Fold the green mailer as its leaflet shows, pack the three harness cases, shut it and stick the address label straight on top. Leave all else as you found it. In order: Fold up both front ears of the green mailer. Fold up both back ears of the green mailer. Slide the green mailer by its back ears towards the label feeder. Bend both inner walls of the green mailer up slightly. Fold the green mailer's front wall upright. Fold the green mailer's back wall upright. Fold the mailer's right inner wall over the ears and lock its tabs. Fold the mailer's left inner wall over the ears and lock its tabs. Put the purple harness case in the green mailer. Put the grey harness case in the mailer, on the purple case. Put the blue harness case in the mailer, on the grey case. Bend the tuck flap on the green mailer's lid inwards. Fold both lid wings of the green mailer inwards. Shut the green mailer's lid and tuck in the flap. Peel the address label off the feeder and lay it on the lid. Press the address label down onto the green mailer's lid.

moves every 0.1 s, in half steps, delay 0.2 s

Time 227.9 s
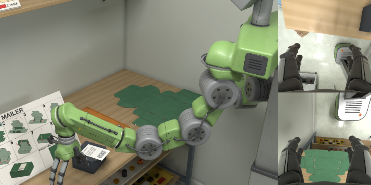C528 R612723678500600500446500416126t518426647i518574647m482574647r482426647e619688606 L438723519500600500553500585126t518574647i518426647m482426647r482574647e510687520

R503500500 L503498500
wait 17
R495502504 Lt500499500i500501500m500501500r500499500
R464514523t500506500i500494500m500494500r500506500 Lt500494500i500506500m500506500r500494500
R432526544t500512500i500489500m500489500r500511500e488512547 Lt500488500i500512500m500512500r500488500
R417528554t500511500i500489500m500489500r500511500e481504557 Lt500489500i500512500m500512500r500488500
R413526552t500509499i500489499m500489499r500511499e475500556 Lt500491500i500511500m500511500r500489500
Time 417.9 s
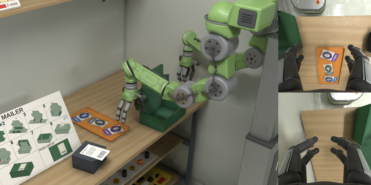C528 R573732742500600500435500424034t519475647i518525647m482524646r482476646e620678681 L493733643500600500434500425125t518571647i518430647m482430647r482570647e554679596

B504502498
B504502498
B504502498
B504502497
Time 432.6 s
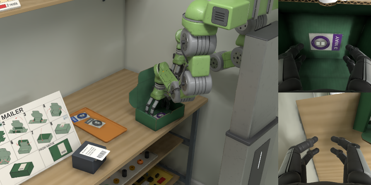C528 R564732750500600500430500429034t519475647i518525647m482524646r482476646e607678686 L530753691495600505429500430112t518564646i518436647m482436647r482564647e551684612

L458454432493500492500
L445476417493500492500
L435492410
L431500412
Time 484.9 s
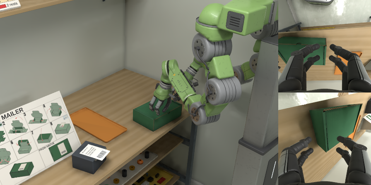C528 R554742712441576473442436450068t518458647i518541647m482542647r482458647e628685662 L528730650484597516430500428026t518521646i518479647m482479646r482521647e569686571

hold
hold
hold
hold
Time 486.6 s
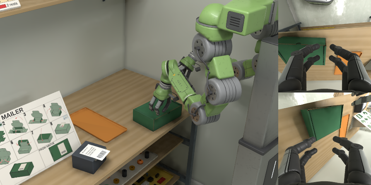C528 R554719712440575473442436450042t518471646i518528646m482528646r482472646e628679662 L528730650484597516430500428026t518521646i518479647m482479646r482521647e569686571

B492495509
Rm500509502 B480487523
Rt500498500 B468479537
B460474547
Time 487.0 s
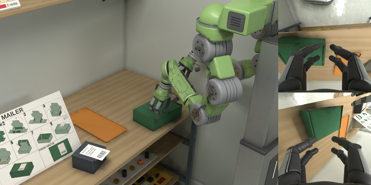C528 R553719711441575471443436449041t518471647i518528647m482528647r482472646e629679662 L528731648484598515432500427026t518521646i518479647m482479646r482521647e571686570

B456471551
B457471550
R497502503 B464475543
B475483531
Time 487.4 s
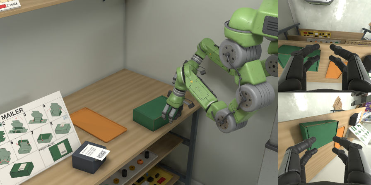C528 R559718695445575463451435441044t518470647i518530647m482530647r482471647e639679658 L544730629481597513443500418026t518521646i518479647m482479646r482521647e593686559

B488491516
hold
hold
hold
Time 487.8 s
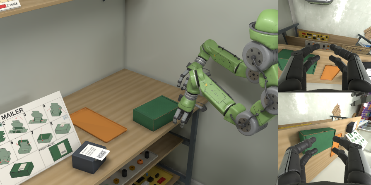C528 R563719688448575459456435438044t518470647i518530647m482530647r482471647e646679658 L553730622480597511449500414026t518521646i518479647m482479646r482521647e610686555

hold
hold
hold
hold
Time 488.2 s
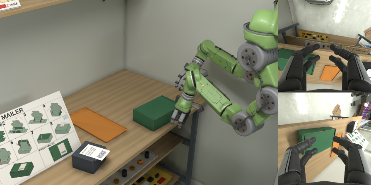C528 R561719688449575459456436438044t518470647i518530647m482530647r482471647e646679658 L551731622481597511449500414026t518521646i518479647m482479646r482521647e610686555

hold
hold
L452500492514486501500
L409500485528474499500
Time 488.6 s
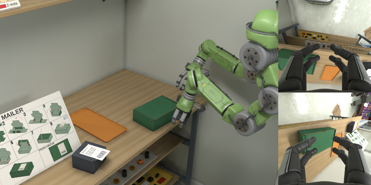C528 R562719689448575459456435438044t518470647i518530647m482530647r482471647e646679658 L551730622480597511449500414026t518521646i518479647m482479646r482521647e610686555

L393500483534470499500
L392502481534468499500
L392502476535466501500
L394502469537464502500
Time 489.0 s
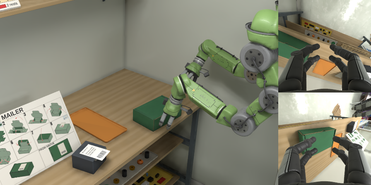C528 R562719688448575459456435438044t518470647i518530647m482530647r482471647e646679658 L532731620478594527466518408026t518521646i518479647m482479646r482521647e607687558

L397502460540462502500
L401502452541460501500
L408504440541460501500
L416506430541458501500
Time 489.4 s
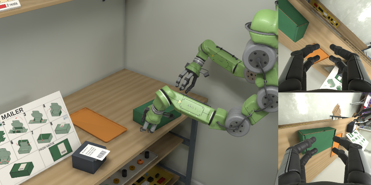C528 R561719688448575459456435438044t518470647i518530647m482530647r482471647e646679658 L509732614470584545491545411026t518521646i518479647m482479646r482521647e601689560

L424506421541458501500
L430508415541460501500
L438510410540460502500
L447510405538460501500
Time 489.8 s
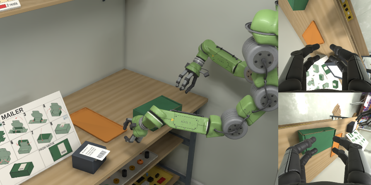C528 R562719688448575459456435438044t518470647i518530647m482530647r482471647e646679658 L490733598455568558516570430026t518521646i518479647m482479646r482521647e596690558

L453508405537462499500
L461508414533468500500
L476506443520478501500
L489502472508488500500
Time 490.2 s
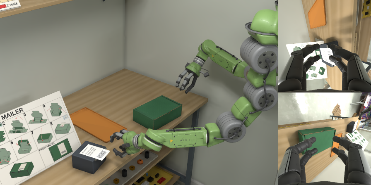C528 R562719688448575459456435438044t518470647i518530647m482530647r482471647e646679658 L478735579439551560532586460026t518521646i518479647m482479646r482521647e592692554

hold
L501498499501498501500
hold
L503498500500500500500
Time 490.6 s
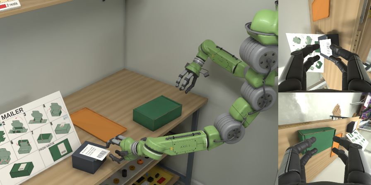C528 R561719688448575459456435438044t518470647i518530647m482530647r482471647e646679658 L475735573434547559535588468026t518521646i518479647m482479646r482521647e591692553

hold
L501502499
L497526503
L490548507500498500500
L480546510
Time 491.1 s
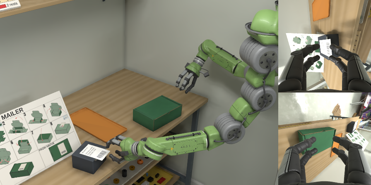C528 R562719688448575459456435438044t518470647i518530647m482530647r482471647e646679658 L475736573434547559535588469026t518521646i518479647m482479646r482521647e591692553

L474532513
L469514514
L469504514
L481500509
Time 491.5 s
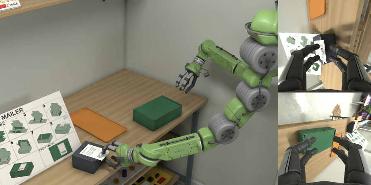C528 R561719688448575459456435438044t518470647i518530647m482530647r482471647e646679658 L470746576434547559535588469026t518521646i518479647m482479646r482521647e585692552

hold
L503496500
L503496500
hold
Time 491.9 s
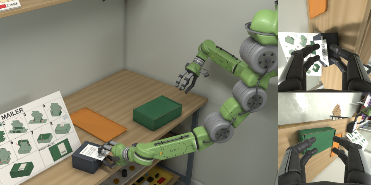C528 R561719688448575459456435438044t518470647i518530647m482530647r482471647e646679658 L466746577434547558535588469026t518521646i518479647m482479646r482521647e580691552

hold
hold
L501498501
hold
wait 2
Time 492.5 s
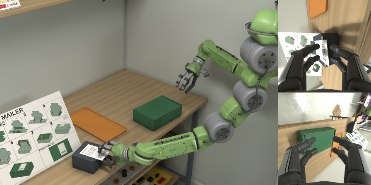C528 R561719688448575459456435438044t518470647i518530647m482530647r482471647e646679658 L466746578434547558535588469026t518521646i518479647m482479646r482521647e580691552

Lt500496500i500505500m500504500r500495500
hold
Lt500496500i500505500m500504500r500495500
Lt500496500i500506500m500504500r500495500
Lt500496500i500505500m500504500r500495500
Lt500496500i500506500m500504500r500495500
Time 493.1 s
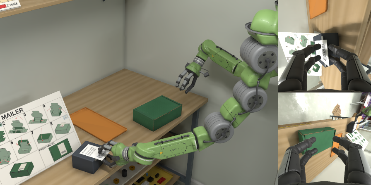C528 R561719688448575459456435438044t518470647i518530647m482530647r482471647e646679658 L466746578434547558535588469018t518517646i518483647m482482646r482517647e580691552

Lt500496500i500506500m500505500r500495500
Lt500496500i500506500m500505500r500495500
Lt500496500i500506500m500505500r500495500
Lt500496500m500505500r500495500
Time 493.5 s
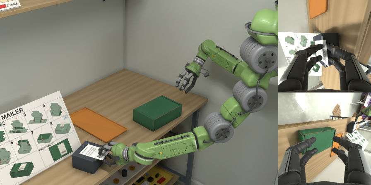C528 R561719688448575459456435438044t518470647i518530647m482530647r482471647e646679658 L466746578434547558535588469007t518512646i518490647m482487646r482511647e580691552

Lt500496500i500501499m500505500r500499499
Lt500495500i500501499m500505500r500500499
Lt500497499i500508497m500504498r500494498
Lt500494497i500515494m500509495r500487495
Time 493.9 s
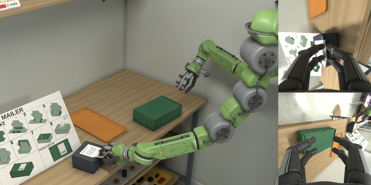C528 R562719688448575459456435438044t518470647i518530647m482530647r482471647e646679658 L466746577434547558535588469000t518508647i518493648m482492647r482508647e580691552

Lt500491494i500521489m500515491r500481491
Lt500490494i500520490
Lm500514493
Li500518491m500513494
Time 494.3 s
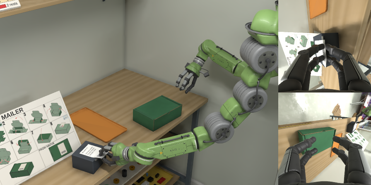C528 R562719688448575459456435438044t518470647i518530647m482530647r482471647e646679658 L466745577434547558535588469000t518507646i518493647m482494646r482507647e580691552

Lr500483492
Lt500491496
L503498500
hold
hold
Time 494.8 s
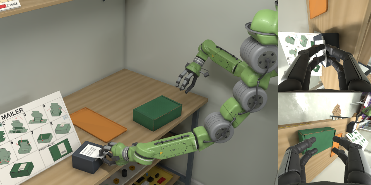C528 R562719688448575459456435438044t518470647i518530647m482530647r482471647e646679658 L466745578434547558535588469000t518506646i518494647m482495645r482507646e580691552

hold
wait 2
L503490500
L503476500
L503462500
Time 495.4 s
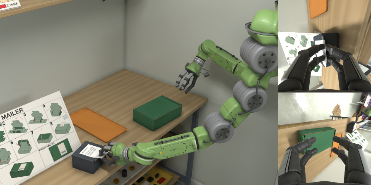C528 R561719688448575459456435438044t518470647i518530647m482530647r482471647e646679658 L466745578434547558535588469000t518506646i518494647m482495646r482507646e580691552

L504454499
L506448497
L512446495
L517442492
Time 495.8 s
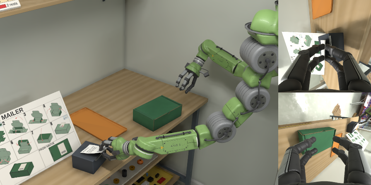C528 R562719688448575459456435438044t518470647i518530647m482530647r482471647e646679658 L467737577434547558535588469000t518506646i518495647m482494646r482505646e582691553

L525440489
L523452490
L512478495
hold
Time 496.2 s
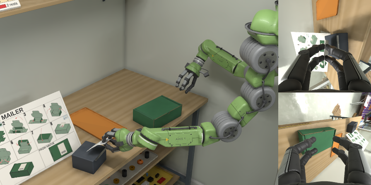C528 R561719688448575459456435438044t518470647i518530647m482530647r482471647e646679658 L471725575434547558536588469000t518506646i518495647m482494646r482505646e588690553

L500498500
hold
R494502505493512495500 L505498509500504500500
R482506519478530487500 L511496528500508500500
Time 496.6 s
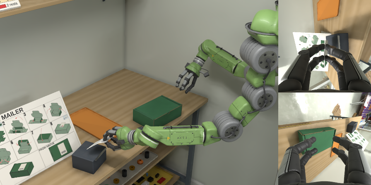C528 R561719688448575459456435438044t518470647i518530647m482530647r482471647e646679658 L471724575434547558535588469000t518506646i518495647m482494646r482505646e589690553

R473510527469542480500 L515494543500510500500
R469512528469546480500 L518494551500512500500
R473510524473542482500 L525494564500510500500
R479508519475534484500 L533496578500508500500m500514493
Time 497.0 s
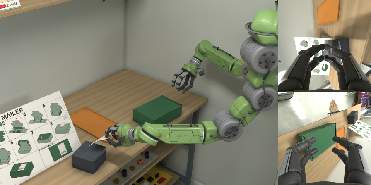C528 R557721692447574458436433462044t518470647i518530647m482530647r482471647e643678661 L473723582437547562534588467000t518506646i518495647m482494646r482505646e589690554

R482504516481528488500 L540498590501508501500
R485504516482526489500 L543498596501508501500
R486504515484526491500 L543496599500508500500
R485506513485526489500 L543496601500506500500
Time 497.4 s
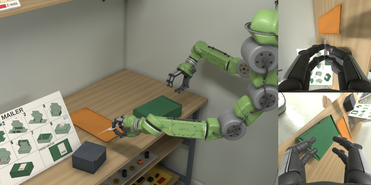C528 R551723697445573459423437492044t518470647i518530647m482530647r482471647e638676666 L481723601441547566531588465000t518506646i518495647m482494646r482505646e594691557

R484506512484524488500 L544498600503506500500
R485504513484524491500 L550500598503508500500
R485504513484524491500 L556500592500508500500
R487504512485524489500 L562498587500506500500
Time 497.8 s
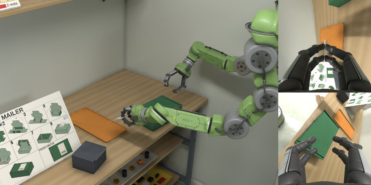C528 R547724700444572459418444515044t518470647i518530647m482530647r482470647e635674669 L490722623444547568530588464000t518506646i518495647m482494646r482505646e599691559

R487502512486522491500 L566498586501506501500
R487504512485522492500 L569500586501506501500
R487504512485522489500 L570500585501506499500
R487504512485522489500 L569500583501508499500
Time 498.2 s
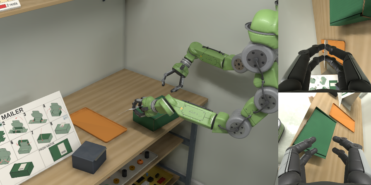C528 R544726703442571461419454536044t518470647i518530647m482530647r482470647e633672671 L504722643447547571528588462000t518506646i518495647m482494646r482505646e603691560

R484504512485524489500 L569502583500508500500
R484506512482526489500 L568500582500506500500
R481506515481530488500 L568500579500508500500
R476506521475536484500 L568500576501510499500
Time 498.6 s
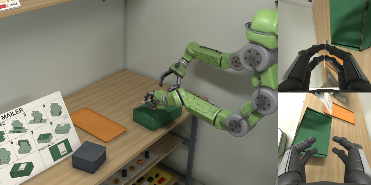C528 R540727706441572462424466555044t518470647i518530647m482530647r482470647e630670674 L519723662450547573526588461000t518506646i518495647m482494646r482505646e604691561

R473508524470542481500 L564500572501512499500
R470510524471544480500 L562500566500512500500
R478508517478534485500 L547500549500510500500
R488502508488518492500 L527500524
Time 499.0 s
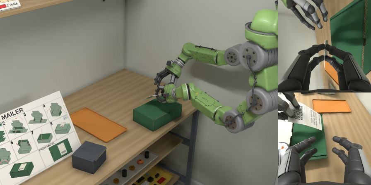C528 R534729711440571464440490580044t518470647i518530647m482530647r482470647e625666679 L533723679456547576524588459000t518506646i518495647m482494646r482505646e603690565

R496498501496508498500 L511498506
L504498499500502500500
hold
hold
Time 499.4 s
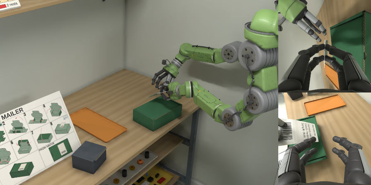C528 R531730714439572466451500587044t518470647i518530647m482530647r482470647e621663682 L538723685458547578522588458000t518506646i518495647m482494646r482505646e602690568

hold
hold
hold
hold
L502498496
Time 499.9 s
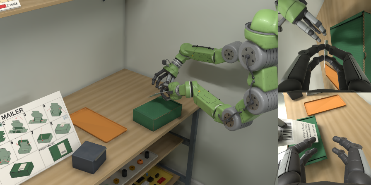C528 R531730714439572466451500587044t518470647i518530647m482530647r482470647e621663682 L538723685459547578522588458000t518506646i518495647m482494646r482505646e602690568

Lm500515492r500485493
hold
hold
R488502487499500499500 L499516499t500495498i500509496m500508496r500492497
R474506475 L499534501t500499500i500501500m500500501r500499500
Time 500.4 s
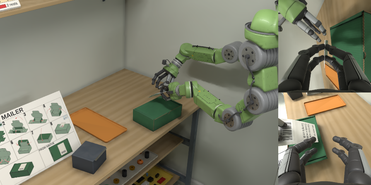C528 R532730714439572466451500587044t518470647i518530647m482530647r482470647e622664682 L538723685459547578522588458000t518506646i518495647m482494646r482505646e602690568

R469508469501500499500 L500536500t500501500i500499500m500499500r500501500
R469508469 L502532496t500502500i500498500m500498500r500502500
R473512467e484510491 L508530491t500503499i500498499m500498499r500502499e499500501
R476516470e492506494 L511526488t500503500i500497500m500497500r500503500e505508493
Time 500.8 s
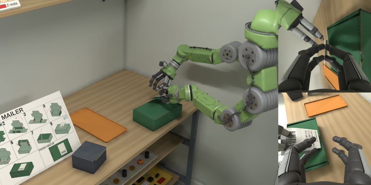C528 R527732710440572466451500587044t518470647i518530647m482530647r482470647e619663681 L538729685459547578522588458000t518507646i518494647m482493647r482506647e602690569

R483522478 L513526488t500510500i500490500m500491500r500511500
R488526484 L512526489t500517501i500485500m500486501r500518500
R493528490 L509520492t500524500i500482500m500482501r500525499
R499530496 L506514495500498500500t500523499i500484500m500485500r500525498
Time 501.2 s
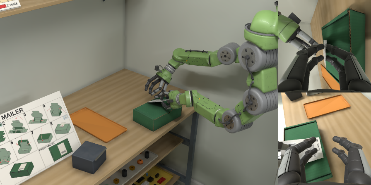C528 R521736704440572466451500587044t518470647i518530647m482530647r482470647e615665679 L540736683459547578522588458006t518512646i518490647m482489646r482510646e603692568

R501530499 Lt500517498i500490500m500490500r500519498
R503530497 Lt500511499r500515499
R506528495 L500506494t500502501r500510500
L499504496t500497502r500504501
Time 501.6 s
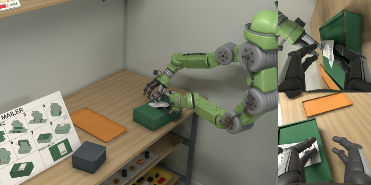C528 R520741703439572466451500587044t518470647i518530647m482530647r482469646e612665680 L541738683458547578522589459050t518538645i518471647m482472647r482531645e603692567

L497502497499500499500t500495502r500502502
Rr500501502 L496500498r500502501
Rr500502503 L497498500t500495500
L496496501t500495500
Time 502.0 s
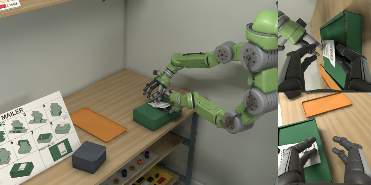C528 R519741703440572465451501587044t518470647i518530647m482530647r482469645e611664681 L541737683458547578522588459051t518537646i518470647m482470647r482534646e603692568

L497496503t500489497i500517495m500517495r500482496
L497496503t500480495i500530490m500529490r500468491
Rr500501503 L497496503t500501501i500497501m500497501r500498501
L497496503m500486504
